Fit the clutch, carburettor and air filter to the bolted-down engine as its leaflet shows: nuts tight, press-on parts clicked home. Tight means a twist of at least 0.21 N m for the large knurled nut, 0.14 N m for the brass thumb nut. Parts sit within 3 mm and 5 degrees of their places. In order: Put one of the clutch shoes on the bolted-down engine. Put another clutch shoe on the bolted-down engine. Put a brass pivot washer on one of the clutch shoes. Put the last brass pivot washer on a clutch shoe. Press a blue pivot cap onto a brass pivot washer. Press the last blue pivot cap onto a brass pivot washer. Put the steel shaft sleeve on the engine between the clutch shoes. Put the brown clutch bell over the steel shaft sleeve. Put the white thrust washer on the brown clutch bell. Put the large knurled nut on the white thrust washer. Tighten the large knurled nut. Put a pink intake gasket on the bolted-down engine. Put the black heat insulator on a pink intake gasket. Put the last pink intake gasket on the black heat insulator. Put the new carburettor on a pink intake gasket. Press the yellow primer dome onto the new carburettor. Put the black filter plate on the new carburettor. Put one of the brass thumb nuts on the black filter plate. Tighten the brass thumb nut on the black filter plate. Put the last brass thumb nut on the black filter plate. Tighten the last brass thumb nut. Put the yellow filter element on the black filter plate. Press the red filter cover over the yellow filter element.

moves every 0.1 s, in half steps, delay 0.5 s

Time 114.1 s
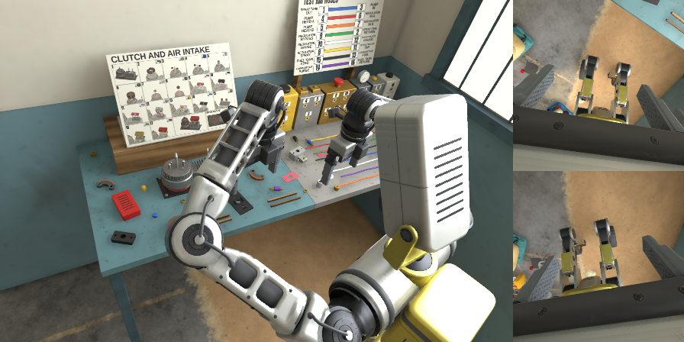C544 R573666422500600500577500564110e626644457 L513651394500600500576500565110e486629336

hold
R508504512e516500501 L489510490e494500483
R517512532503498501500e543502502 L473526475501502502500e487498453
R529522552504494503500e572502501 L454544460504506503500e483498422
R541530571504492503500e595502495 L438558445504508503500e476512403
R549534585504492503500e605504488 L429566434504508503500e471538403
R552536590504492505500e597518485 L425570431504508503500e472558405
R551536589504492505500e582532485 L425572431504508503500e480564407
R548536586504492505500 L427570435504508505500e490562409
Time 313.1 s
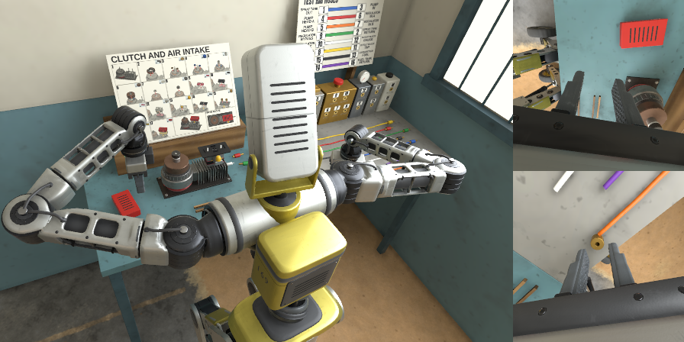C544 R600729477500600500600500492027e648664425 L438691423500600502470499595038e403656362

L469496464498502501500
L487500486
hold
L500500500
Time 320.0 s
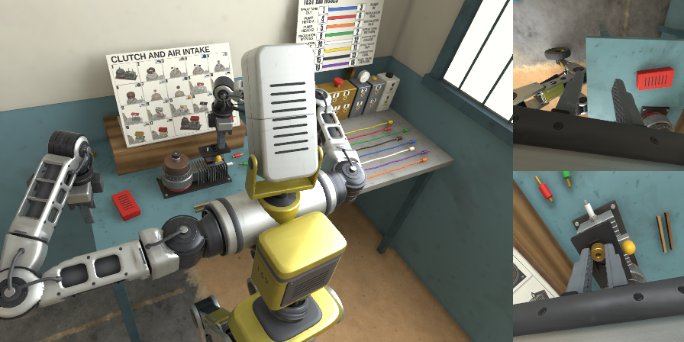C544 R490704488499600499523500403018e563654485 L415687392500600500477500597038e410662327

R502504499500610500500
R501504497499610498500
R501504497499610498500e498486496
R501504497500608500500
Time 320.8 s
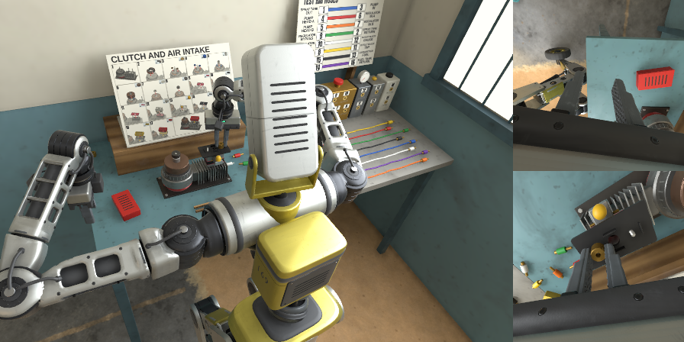C544 R490704489500600500401500485018e563650485 L415687392500600500477500597038e410662327

hold
hold
R500498500498492501500
R500498500498452501500
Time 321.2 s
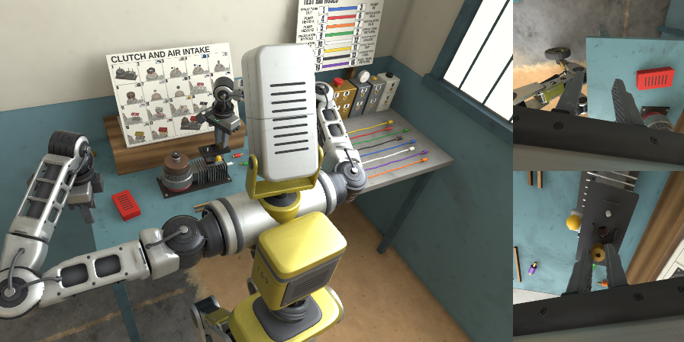C544 R491704489500600500428500570018e563647484 L415687392500600500477500597038e410662327

R500498500500410500500
R501498502500392500500
R500498500500388500500
R500500500500386500500
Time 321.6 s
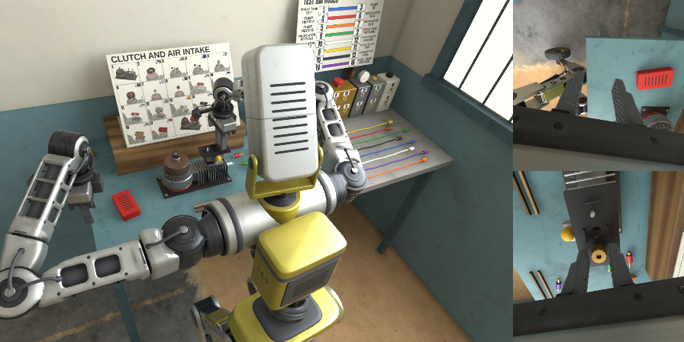C544 R491704488500600500451500587026e562647484 L415687392500600500477500597038e410662327

R500500500500386500500
R500500500500386500500e500500500
R500500500501386502500
R500500500501386502500
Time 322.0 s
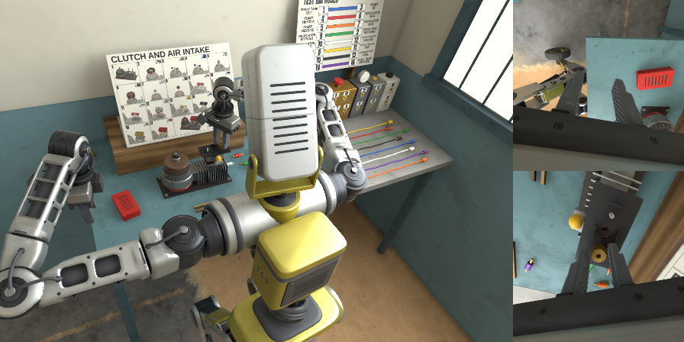C544 R491704488500600499412500547026e563649484 L415687392500600500477500597038e410662327

R500500500500388500500
R500500500500388500500
R500500500500386500500
R500500500500386500500
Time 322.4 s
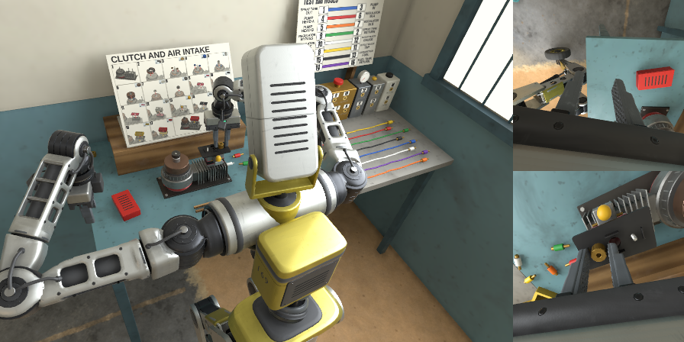C544 R491704489500600499403500474026e562650485 L415687393500600500477500597038e410662327

R500502500500388500500
R500500500500388500500
R500500500500386500500
R500500500500386500500
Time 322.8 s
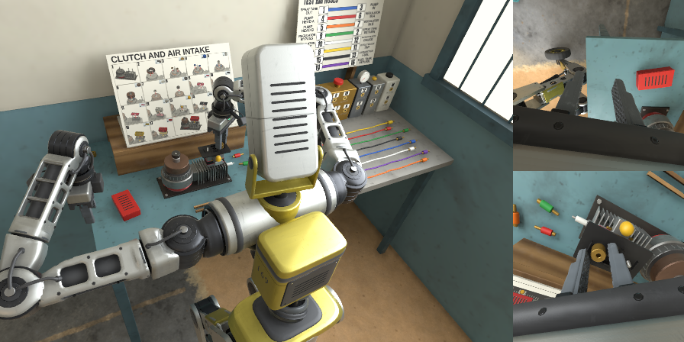C544 R491704488500600500456500410026e562652485 L415687392500600500477500597038e410662327

R500500500500388500500
R500500500500388500500
R500500500500386500500
R500500500500386500500e500498500
